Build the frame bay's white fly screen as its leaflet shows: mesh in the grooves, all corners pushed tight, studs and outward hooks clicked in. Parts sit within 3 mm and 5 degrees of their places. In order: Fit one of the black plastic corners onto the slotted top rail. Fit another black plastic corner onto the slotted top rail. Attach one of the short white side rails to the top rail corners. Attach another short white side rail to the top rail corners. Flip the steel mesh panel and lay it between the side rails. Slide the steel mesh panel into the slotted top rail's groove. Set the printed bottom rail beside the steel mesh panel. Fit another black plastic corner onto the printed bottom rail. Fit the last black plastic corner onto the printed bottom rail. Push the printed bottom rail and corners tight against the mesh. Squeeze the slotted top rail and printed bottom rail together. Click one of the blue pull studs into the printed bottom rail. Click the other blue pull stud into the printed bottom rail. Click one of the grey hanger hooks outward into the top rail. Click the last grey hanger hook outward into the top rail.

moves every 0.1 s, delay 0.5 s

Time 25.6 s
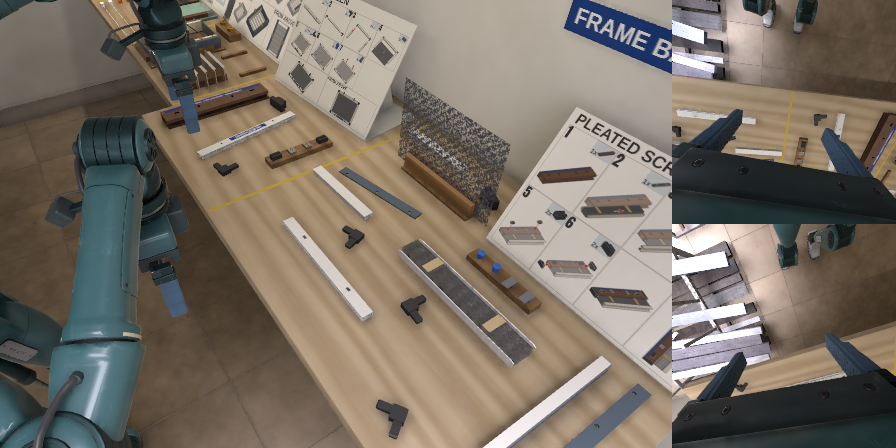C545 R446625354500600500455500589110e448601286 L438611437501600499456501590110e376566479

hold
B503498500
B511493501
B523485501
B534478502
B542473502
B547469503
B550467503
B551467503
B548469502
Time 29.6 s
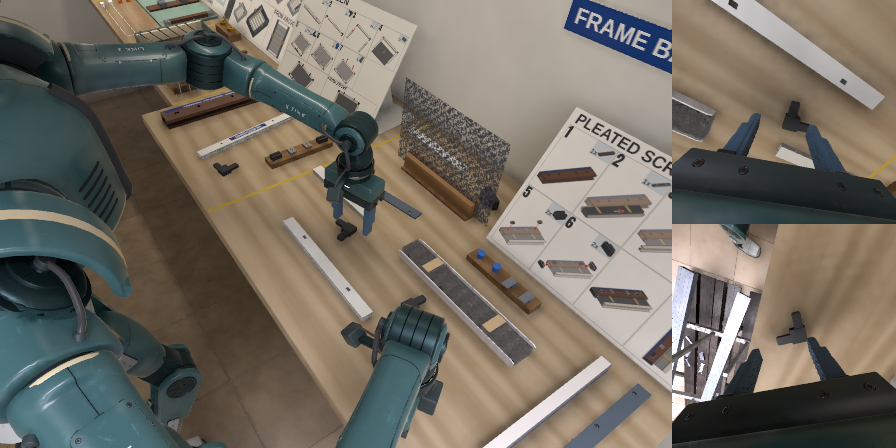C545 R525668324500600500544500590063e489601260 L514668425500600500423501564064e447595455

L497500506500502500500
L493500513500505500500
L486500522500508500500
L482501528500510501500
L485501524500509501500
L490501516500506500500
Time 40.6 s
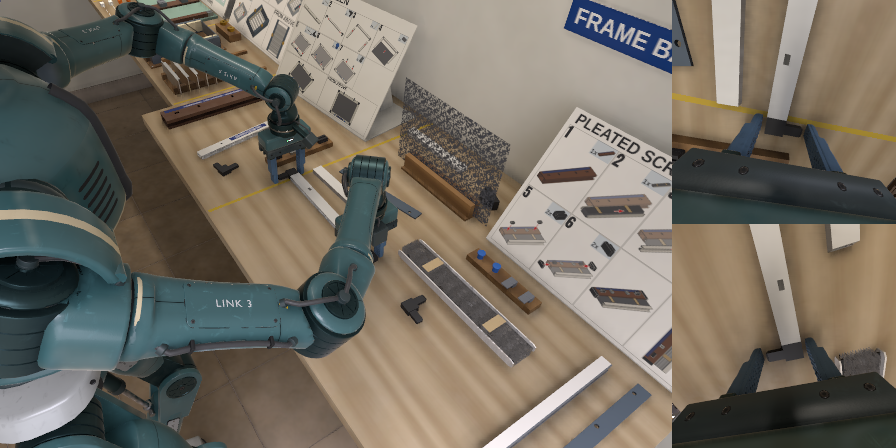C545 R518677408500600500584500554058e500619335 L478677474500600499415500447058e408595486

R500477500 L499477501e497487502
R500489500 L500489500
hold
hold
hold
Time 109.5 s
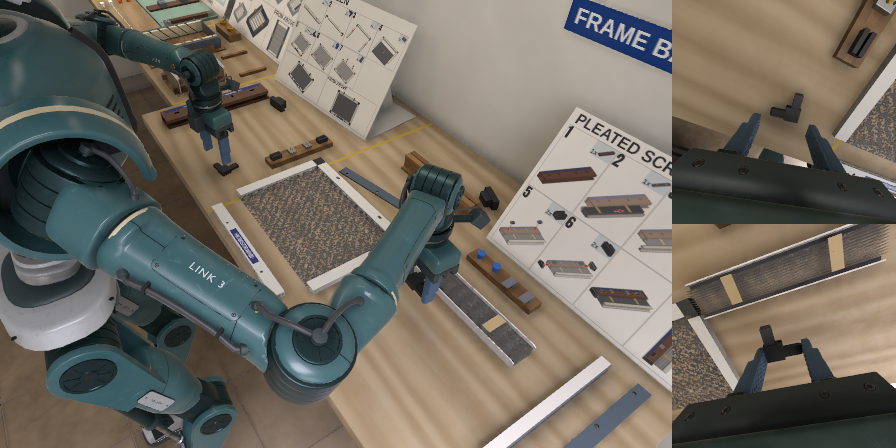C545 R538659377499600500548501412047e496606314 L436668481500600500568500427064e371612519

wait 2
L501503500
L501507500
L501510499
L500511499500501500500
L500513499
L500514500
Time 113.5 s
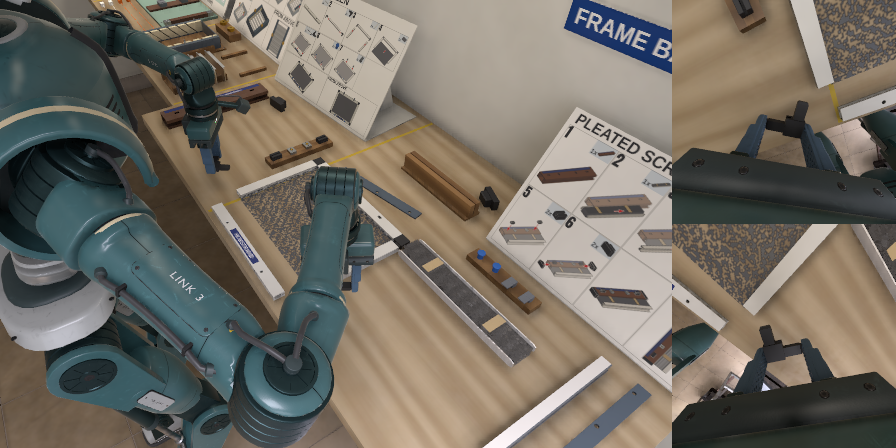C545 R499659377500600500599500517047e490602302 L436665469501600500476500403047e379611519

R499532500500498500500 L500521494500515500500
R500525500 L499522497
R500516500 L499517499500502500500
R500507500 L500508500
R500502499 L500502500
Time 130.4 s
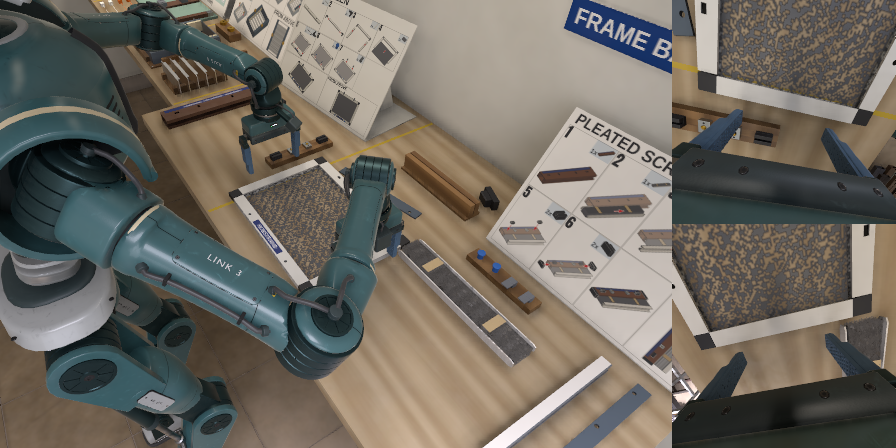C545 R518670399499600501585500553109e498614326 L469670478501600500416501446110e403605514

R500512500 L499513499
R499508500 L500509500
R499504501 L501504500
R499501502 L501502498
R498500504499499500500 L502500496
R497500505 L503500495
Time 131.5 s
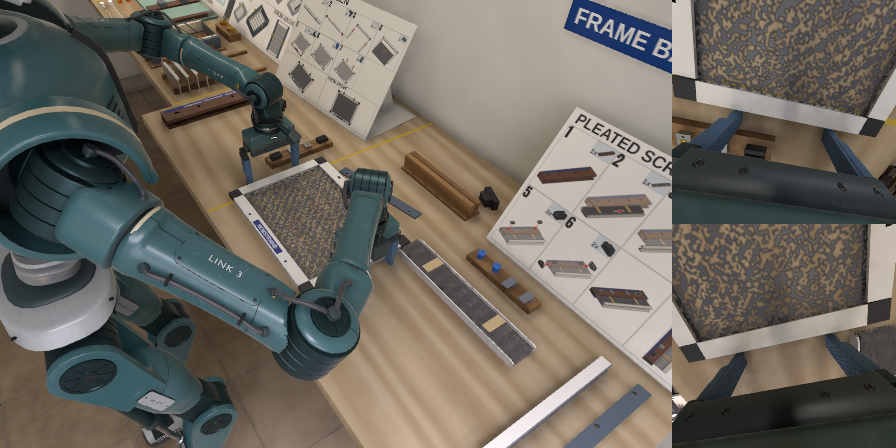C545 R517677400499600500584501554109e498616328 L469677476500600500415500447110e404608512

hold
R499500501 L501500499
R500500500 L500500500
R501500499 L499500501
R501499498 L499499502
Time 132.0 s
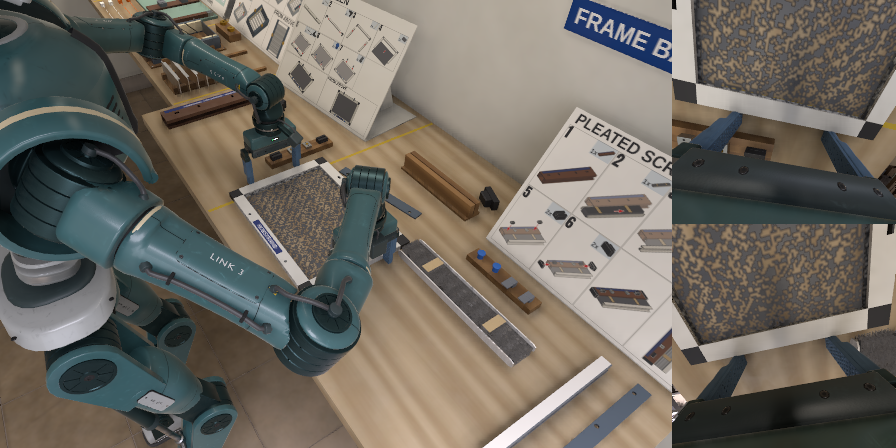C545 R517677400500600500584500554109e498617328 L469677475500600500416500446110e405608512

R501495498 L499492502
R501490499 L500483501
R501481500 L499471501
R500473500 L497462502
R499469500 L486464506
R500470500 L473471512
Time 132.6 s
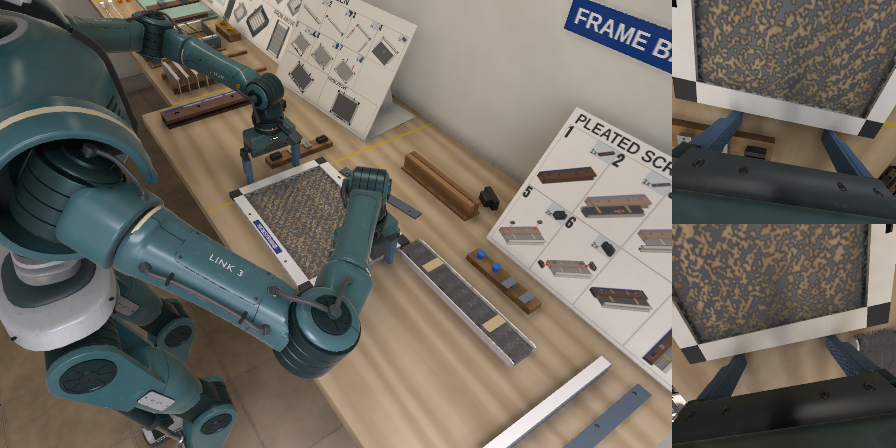C545 R517677400499600500584500554109e498616327 L469676476500600500415500447110e404608512

R500478500 L457479519
R500486501 L447484524
L441487526500500501500
R500498500 L440487527
L442487526
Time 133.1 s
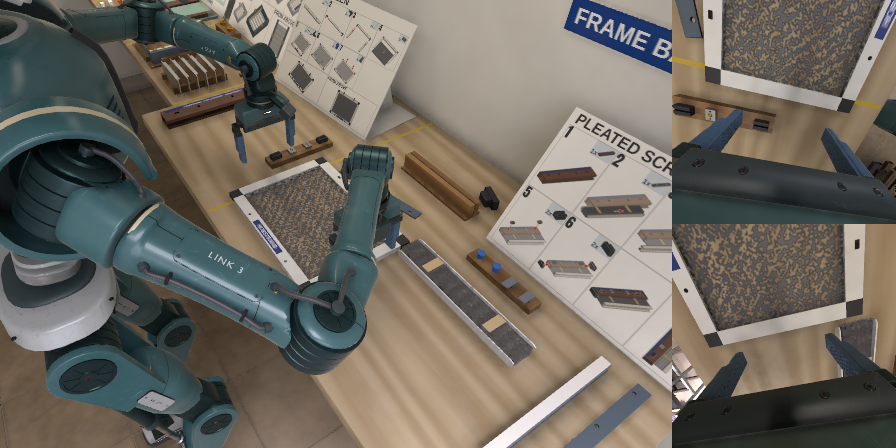C545 R517663400500600501584500554109e500611326 L463659479501600500415500447110e398600517

L446488523
L459491517
L475494511
L489498506
L496500502
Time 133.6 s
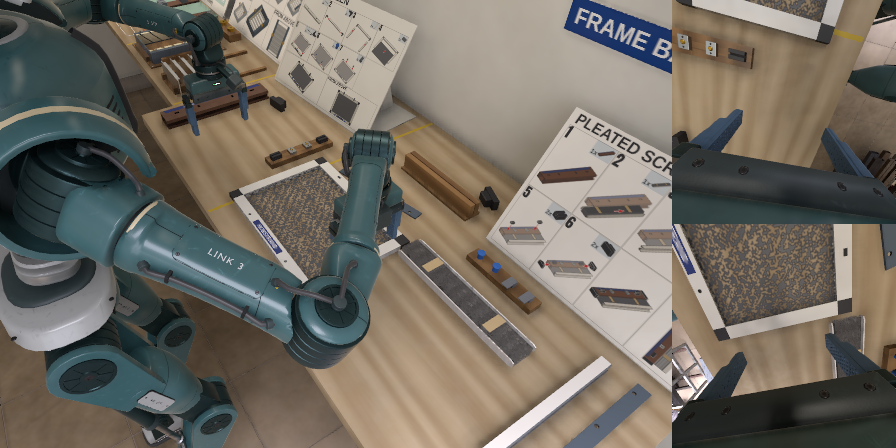C545 R517659400499600500584500554109e500610327 L433651493501600500415501447110e364592524

hold
hold
hold
B500496505
B502489514
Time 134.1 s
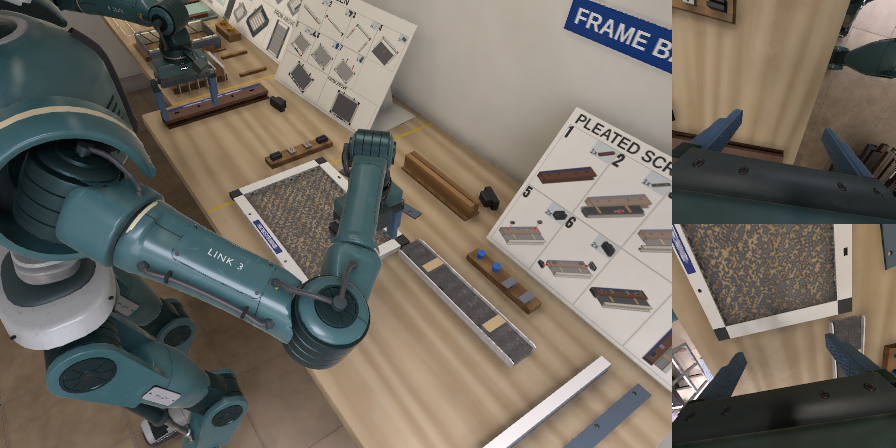C545 R517659400499600500584500554109e500610327 L421648499500600500415500447110e349588521

B503482525
B505476533
B506471539
B507468542
B507467543
B506468542
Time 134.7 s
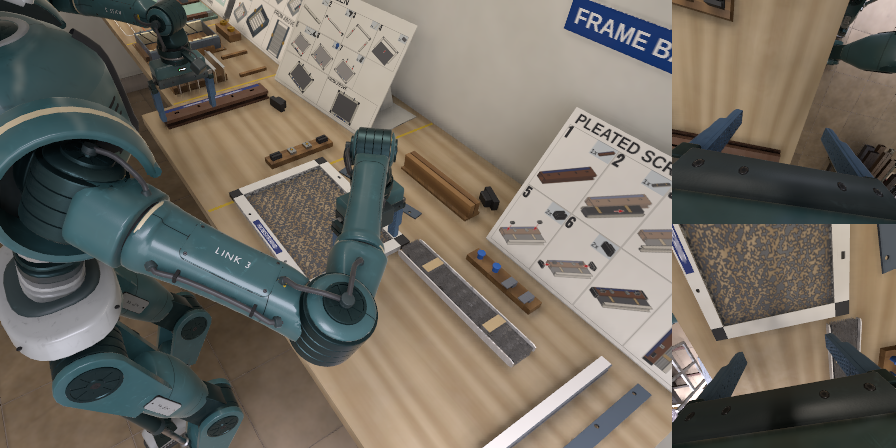C545 R520659402500600500582500557109e505610328 L419648497500600500417500444110e347588516

B505472538
B504478531
B503484522
B502491511
hold
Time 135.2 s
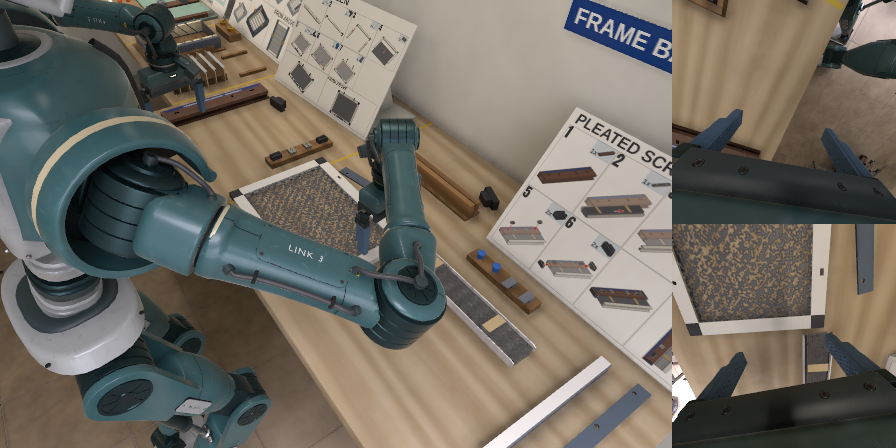C545 R529659409499600500572500569109e526610334 L415648488500600500427500432110e341588496

hold
hold
hold
hold
R510500499500502500460
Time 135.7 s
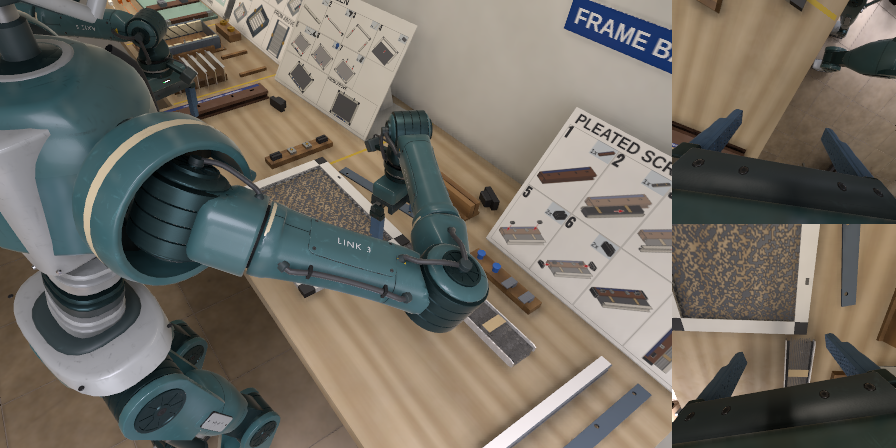C545 R533659413499600500567500574109e535610338 L414648484500600500432500427110e339588487

R523500497500504500460
R543500494500507500460
R559500492500510500460
R568499491500512500460
R568500491500513500460
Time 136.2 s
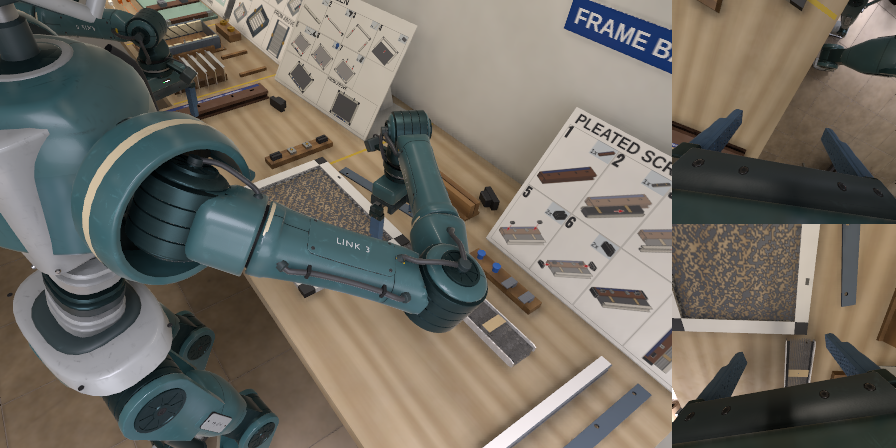C545 R534659413499600500568500573106e535610338 L414648484500600500432500427110e339588487

R556507492500510500460
R540513494500507499500
R522516497
R508515500500501499500
R501510500
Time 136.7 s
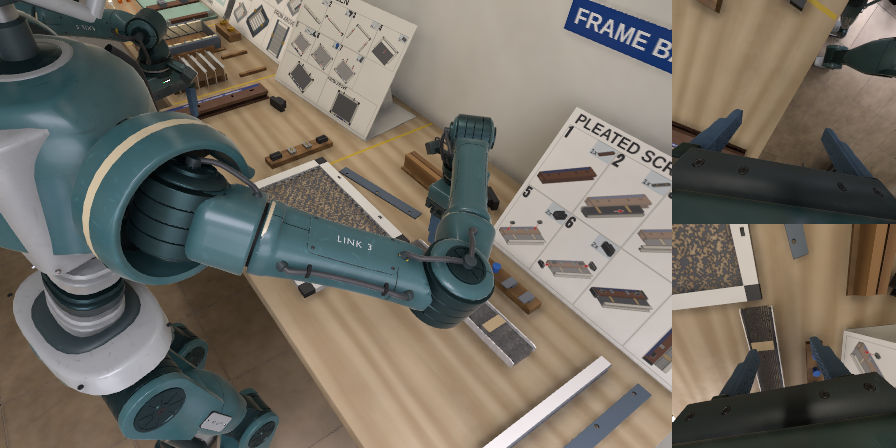C545 R561659409499600500579501561066e536607338 L414648484500600500432500427110e339588487

hold
hold
hold
hold
hold
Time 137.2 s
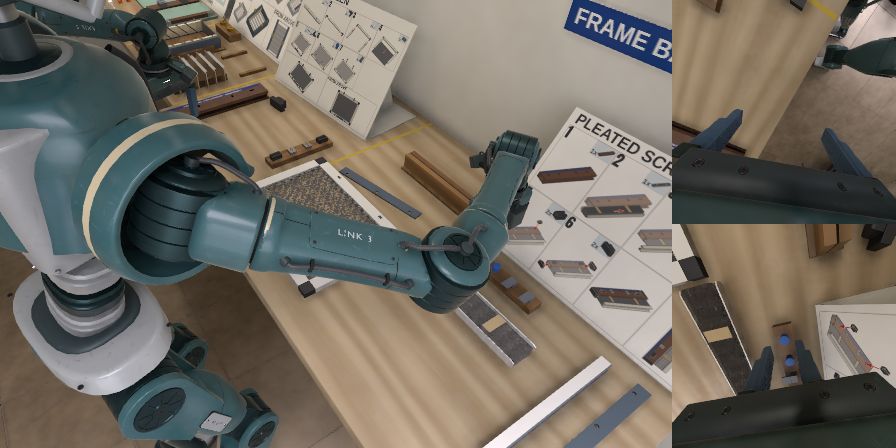C545 R575666407498600500584501554030e536607343 L414648484500600500432500427110e339588487

hold
R500504502
R500508503
R500512502
R500513501
R499512501
R499509500
R500505500
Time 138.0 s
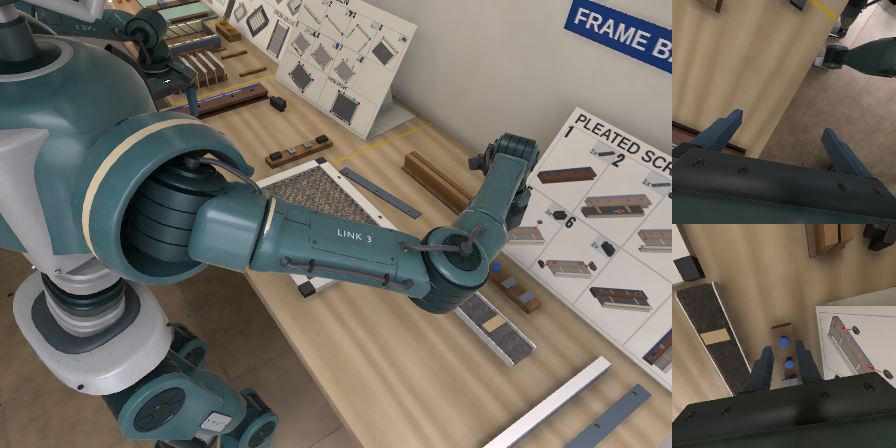C545 R575668407499600500584501554030e536608344 L414648484500600500432500427110e339588487

hold
hold
R500500500501500500469
hold
hold
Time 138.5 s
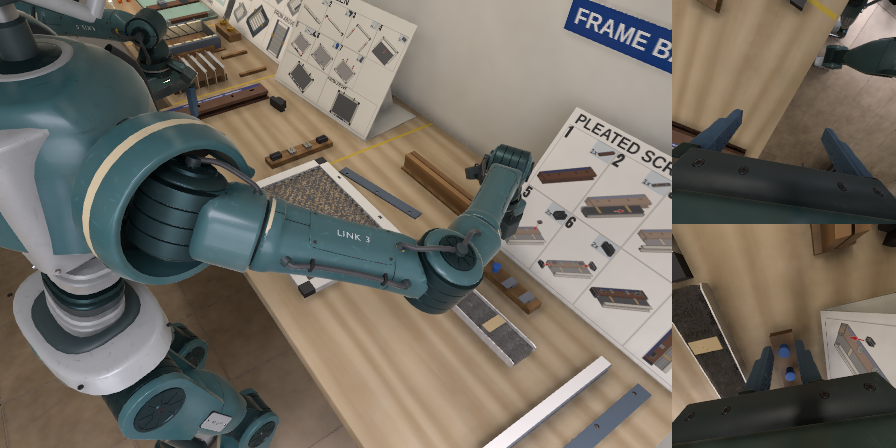C545 R575673408499600500584501554030e535610345 L414648484500600500432500427110e339588487

hold
hold
hold
hold
hold
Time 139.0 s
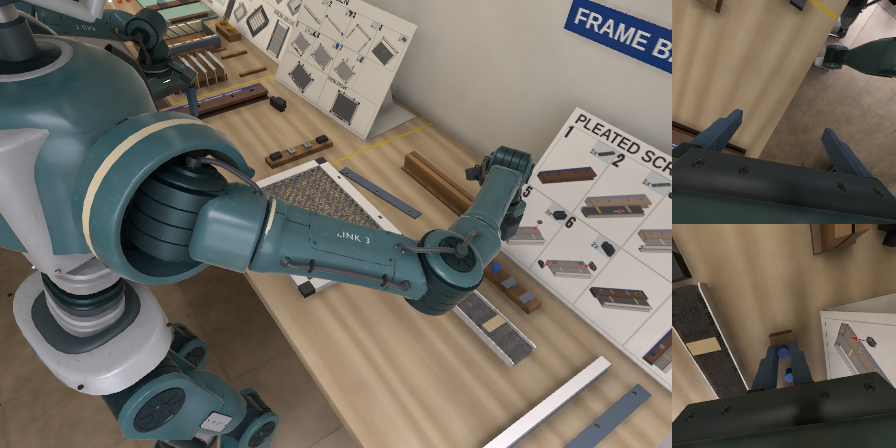C545 R575673408499600501584500554015e535610344 L414648484500600500432500427110e339588487

R500493500
R499485501
R492477502
R482475504
R466483509
R452493512
R442499514
R438500516
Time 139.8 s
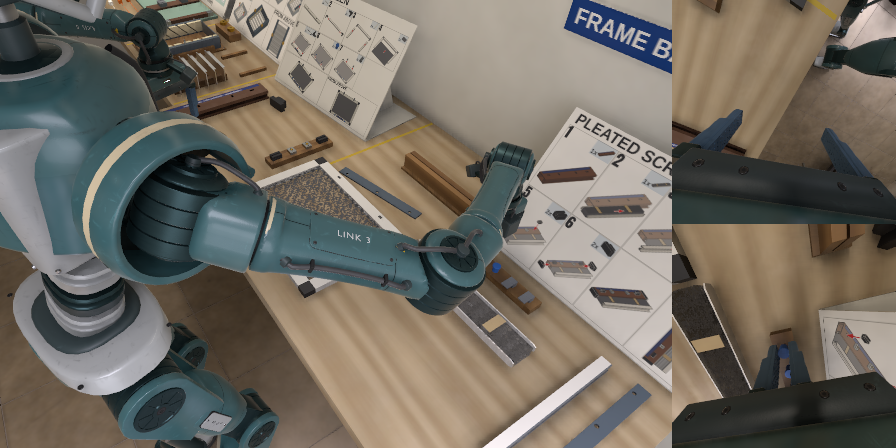C545 R575669408499600501584500554014e536608343 L414648484500600500432500427110e339588487

R435501516
R435501516
R436501515
R436501516
R436500516
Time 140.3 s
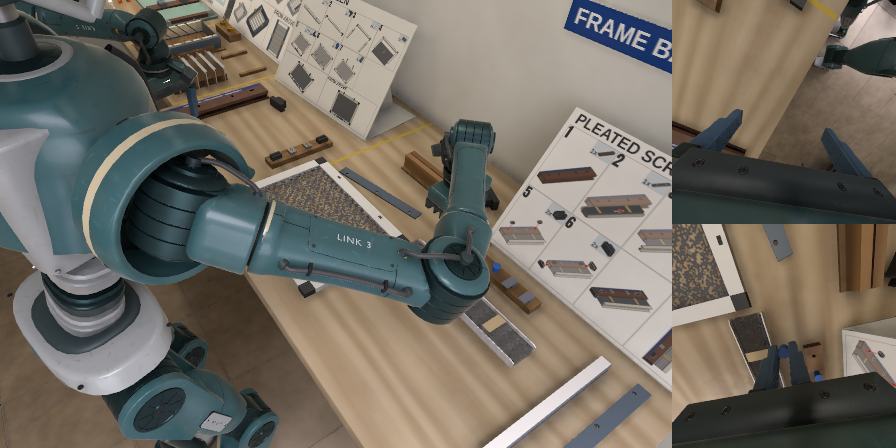C545 R552663414500600501584500554014e535610340 L414648484500600500432500427110e339588487

R436500516
R436500515
R436500515
R437500516e483505541
R436500516500500501500e484495544
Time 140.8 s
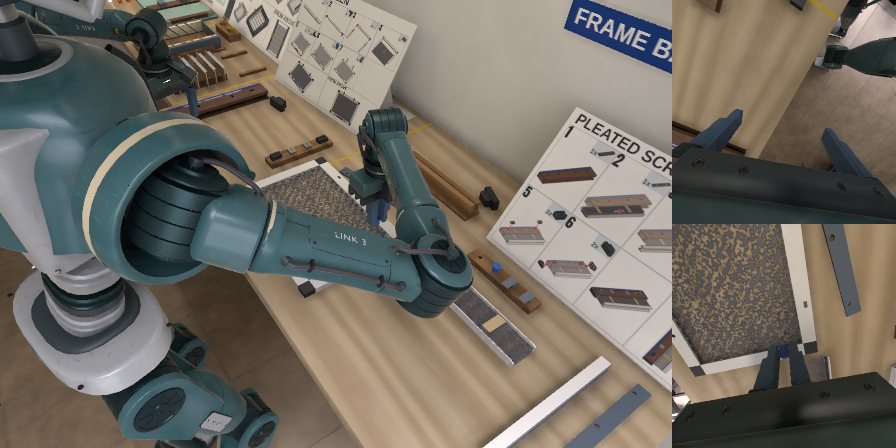C545 R518663423500600501584500554014e532617351 L414648484500600500432500427110e339588487

R437500515e479495544
R440501514e476494543
R451506512e477497534
R464511509e480503522
R480514505
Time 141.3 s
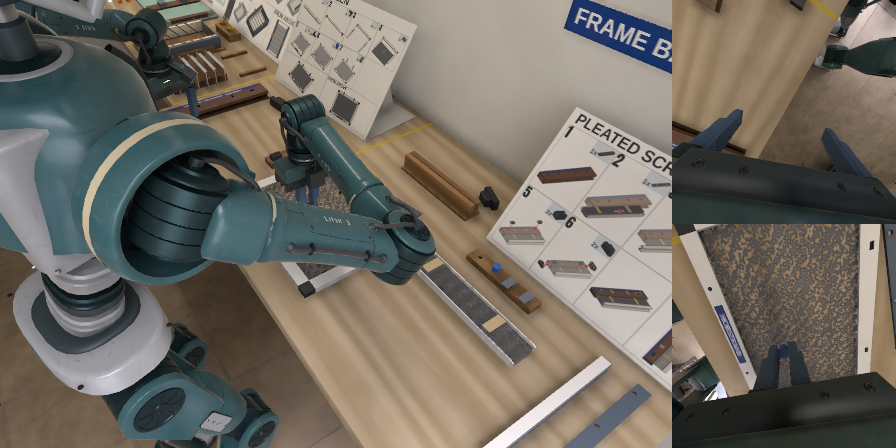C545 R484663432500600500584500554014e524620373 L414648484500600500432500427110e339588487

R493513502
R499508500
hold
hold
hold
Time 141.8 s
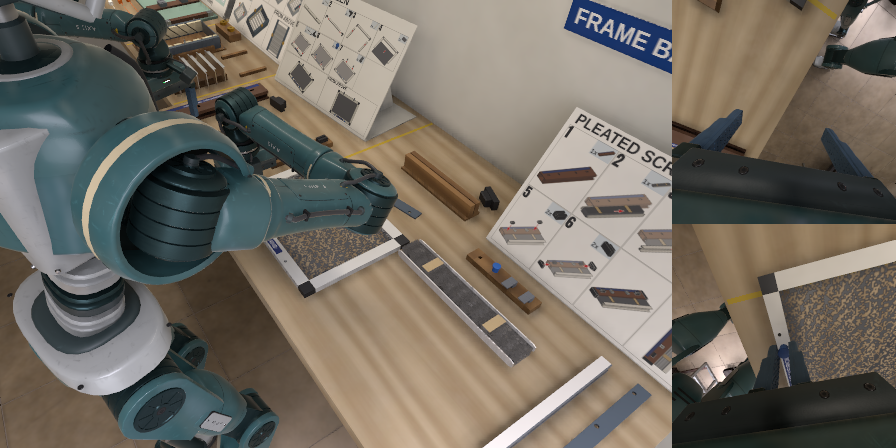C545 R459665439499600500584501554014e514620388 L414648484500600500432500427110e339588487

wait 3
R501501500500500499500
R502503500500500498500
R503505500501500498500
R503505500501500498500
R502505499
R501505500
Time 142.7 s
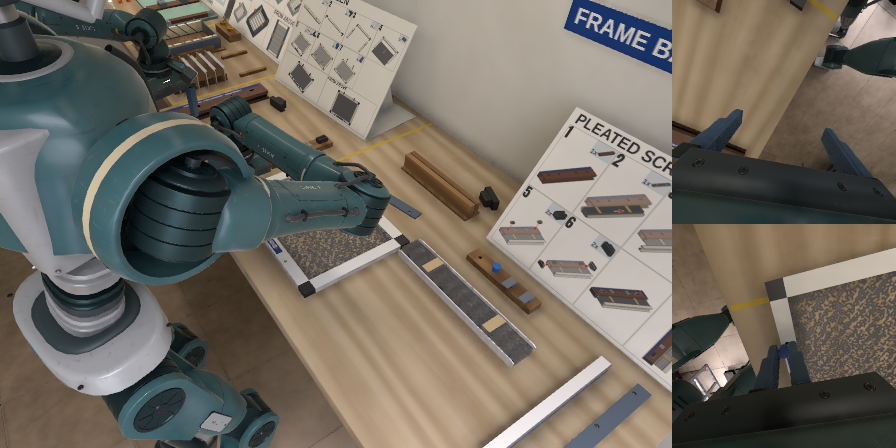C545 R457669439499600500584501554014e512621388 L414648484500600500432500427110e339588487

R500506500
R500507500
R500507500
R500505500
hold
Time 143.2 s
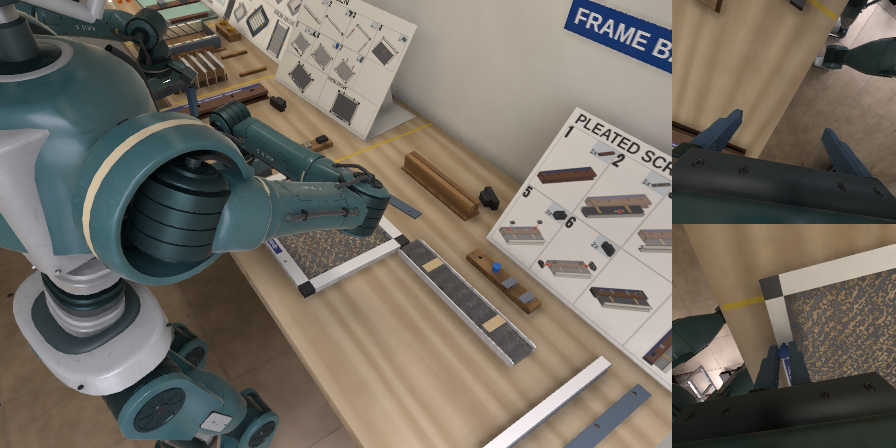C545 R458672439502600501584498554014e512622388 L414648484500600500432500427110e339588487

hold
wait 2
R501501500
R501499500
R501498500
R500497500
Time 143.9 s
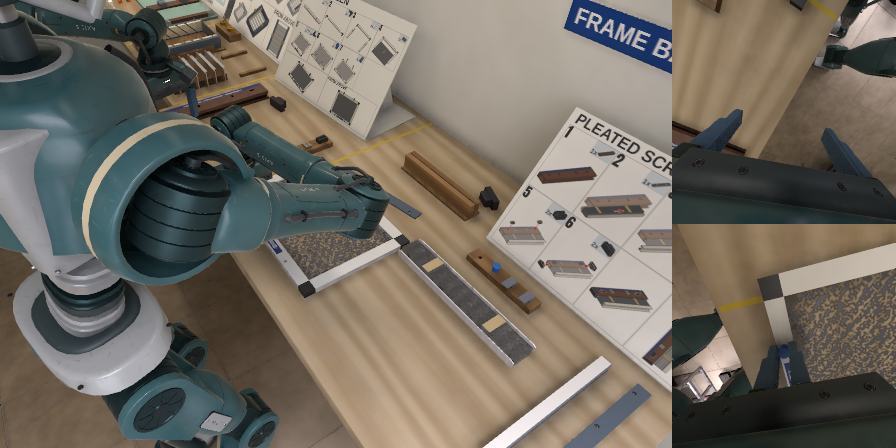C545 R458673439502600501584498554014e512622387 L414648484500600500432500427110e339588487

R500497500500500499500
hold
hold
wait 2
R500500501
R500501501
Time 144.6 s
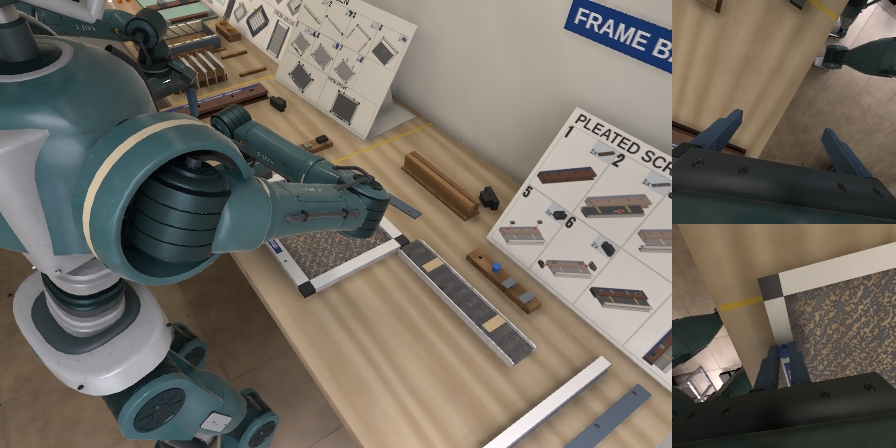C545 R458673439502600501584498554014e512622388 L414648484500600500432500427110e339588487

R500501500500500500515
R500500500500500500512
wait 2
R500499499
R500493499
R501485500500500500504
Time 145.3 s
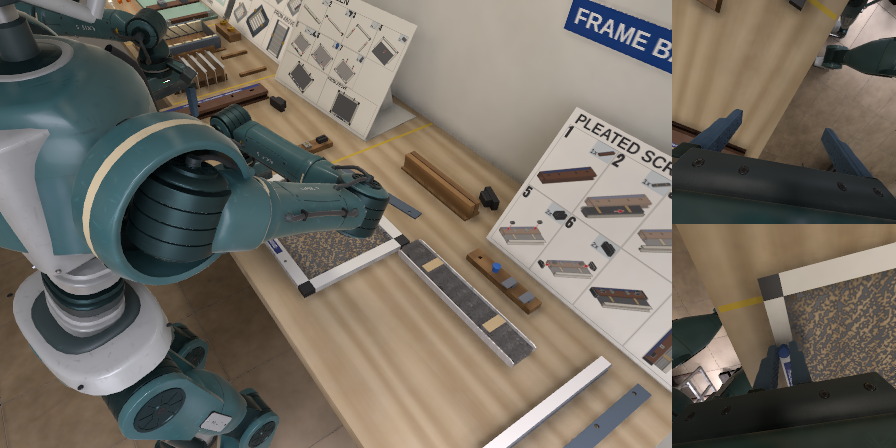C545 R458673439502600501584498554024e512622388 L414648484500600500432500427110e339588487

R503475500
R507468498e510480504
R521474494e521476494
R536485489e528481480
R551494484499500501500
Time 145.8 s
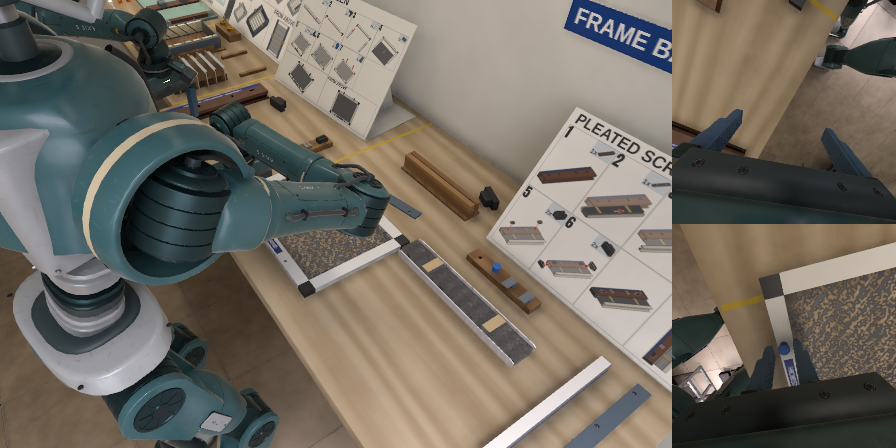C545 R458670439502600501584497554030e513621388 L414648484500600500432500427110e339588487

R559498482
R562500481
R563500481
R563500481
R563501481
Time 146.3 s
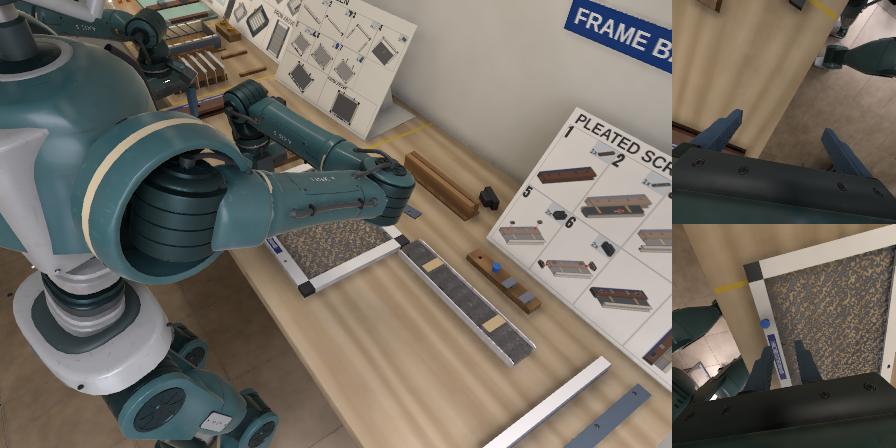C545 R473659434502600501584498554030e524611380 L414648484500600500432500427110e339588487

R563500481500500501500
R563500481
R563500481e504493466
R563500481e502494472
R562500480e501494477
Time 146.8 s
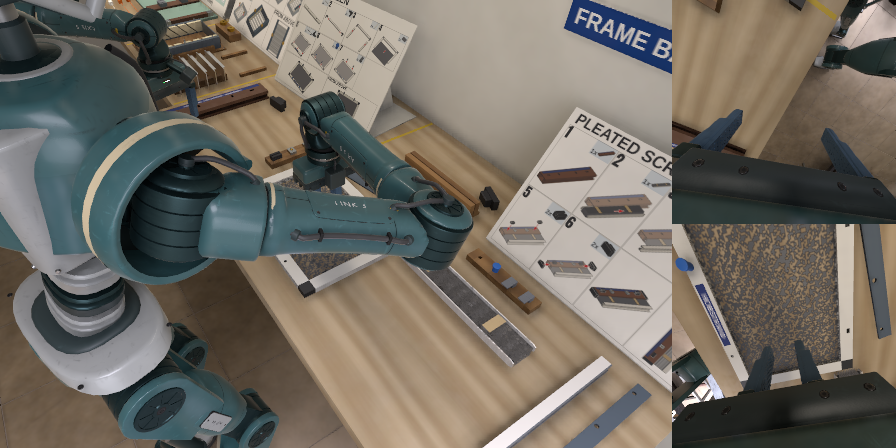C545 R506659423501600501584499554030e536605354 L414648484500600500432500427110e339588487

R563500480e501493483
R563500480499500500500
R562500481
R560500482500500500500
R557501483
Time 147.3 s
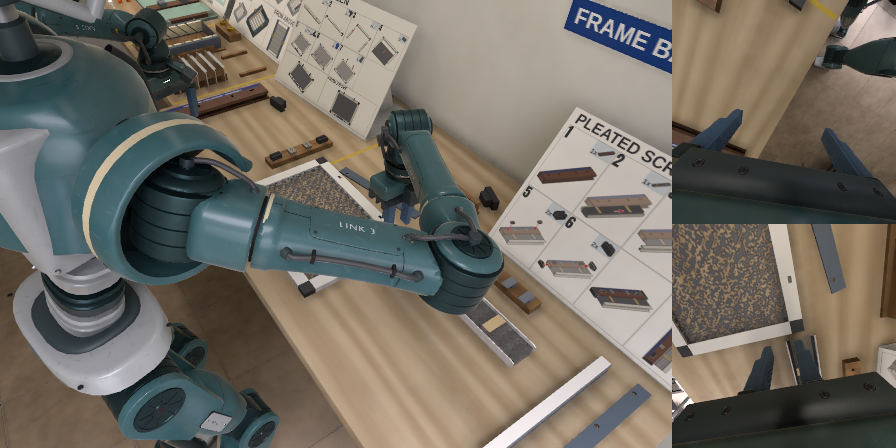C545 R540659412500600501584499554030e538601337 L414648484500600500432500427110e339588487

R545508486
R530515491
R515517496
R505514499
R500508501
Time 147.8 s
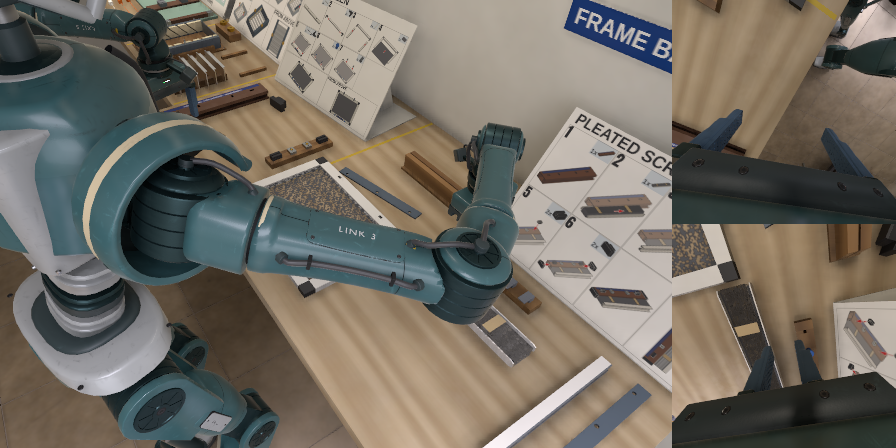C545 R572659401499600501584501554030e538598334 L414648484500600500432500427110e339588487

hold
hold
hold
hold
hold
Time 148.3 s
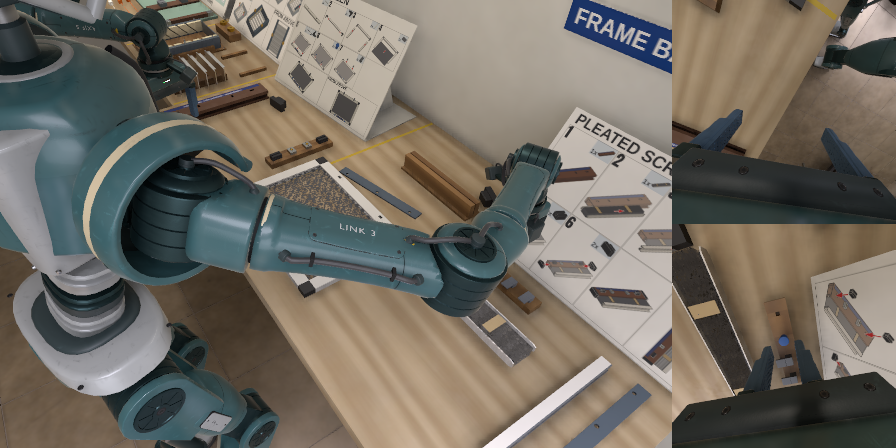C545 R581666399499600501584500554030e538601337 L414648484500600500432500427110e339588487

hold
R500503500
R500507501
R500512501499500500500
R500514501
R500513500
R500509500
R500505500
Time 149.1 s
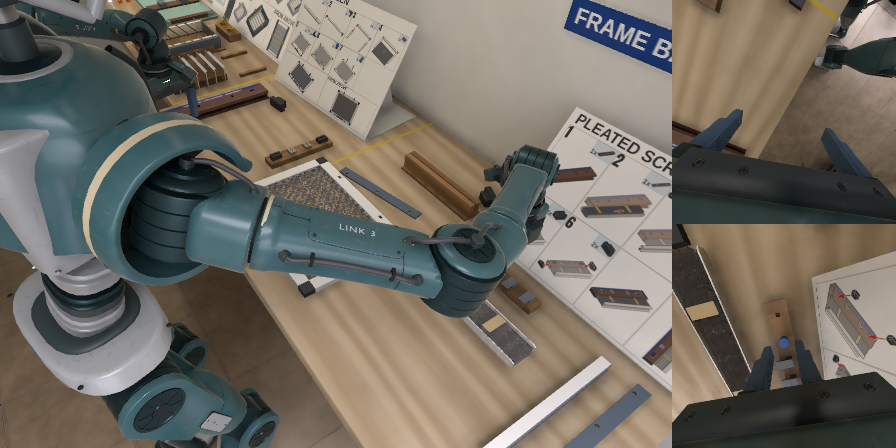C545 R581668399499600501584500554030e538601338 L414648484500600500432500427110e339588487

hold
hold
R500500500500500500470
hold
hold
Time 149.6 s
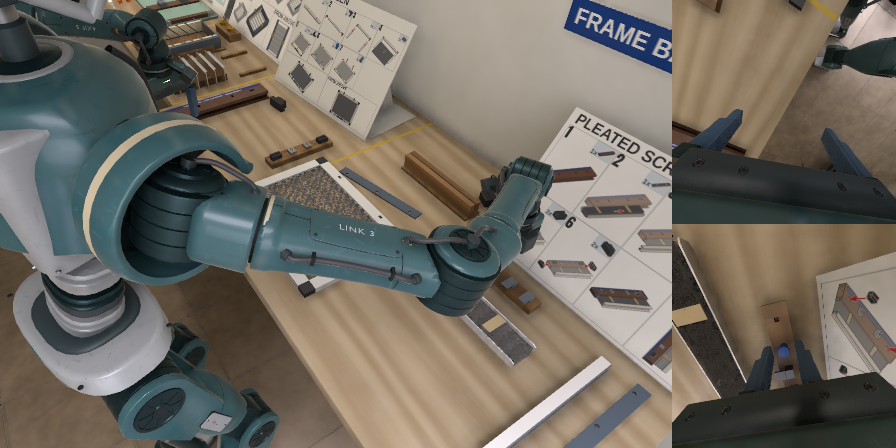C545 R581673399499600500584500554030e537603339 L414648484500600500432500427110e339588487

hold
hold
hold
hold
hold
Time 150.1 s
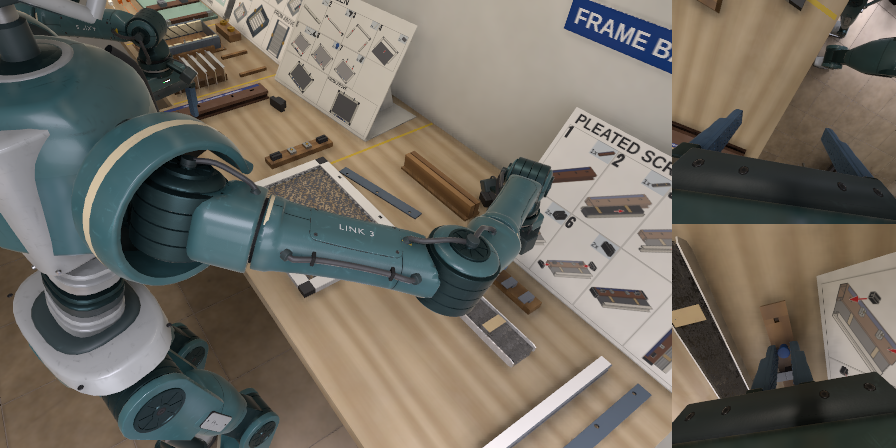C545 R581673399499600500584500554015e537603339 L414648484500600500432500427110e339588487

R500492500
R498483500
R490476500
R478476501
R460484502
R444494502500500501500
R435499502
R431500502
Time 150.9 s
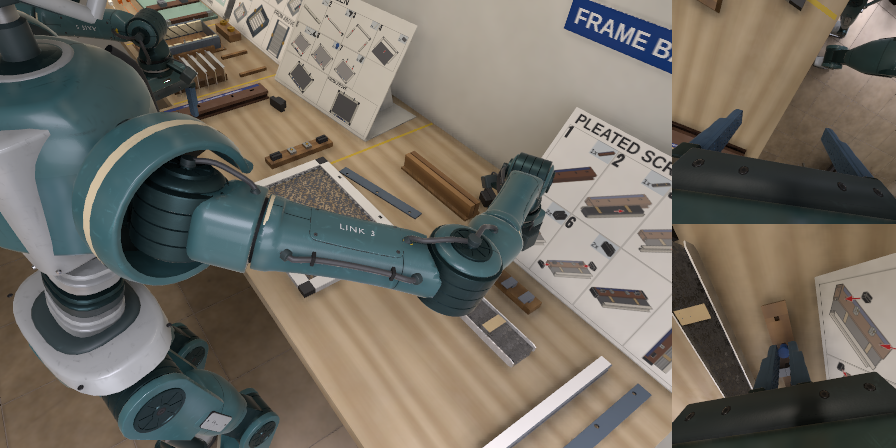C545 R580669399499600500584500554014e538601337 L414648484500600500432500427110e339588487

R430501502
R430501502
R429501503
R429500503e500508513
R430500503e500510520
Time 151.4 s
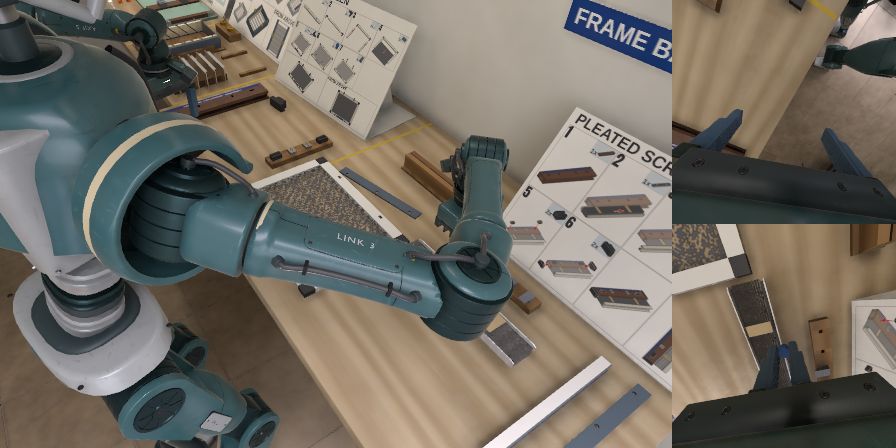C545 R554662401500600500584500554014e537600327 L414648484500600500432500427110e339588487

R431500503
R431501502
R433501502
R443505501
R457510501
